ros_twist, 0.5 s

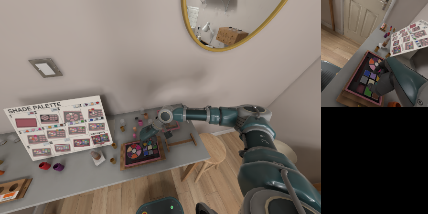R 389 -12 60, -19 2 -98, 2 100 1, 19, tips 15 23 124, 15 70 125, 7 43 74, -10 40 66, -21 39 59. Base. Camera 131 -22 628, 68 -15 -72, -22 -98 0

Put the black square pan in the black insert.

twist: {linear: {x: 0.259, y: 0.068, z: 0.015}, angular: {x: -0.03, y: -0.19, z: -0.25}}
gripper: {position: 0.020}
thumb: {thumb_x: 0.000, thumb_y: 0.000, thumb_z: 0.000}
index: {index_x: 0.000, index_y: 0.000, index_z: 0.000}
middle: {middle_x: 0.000, middle_y: 0.000, middle_z: 0.000}
ring: {ring_x: 0.000, ring_y: 0.000, ring_z: 0.000}
little: {little_x: 0.000, little_y: 0.000, little_z: 0.000}
cmd_vel: {linear: {x: 0.000, y: 0.000}, angular: {z: 0.000}}
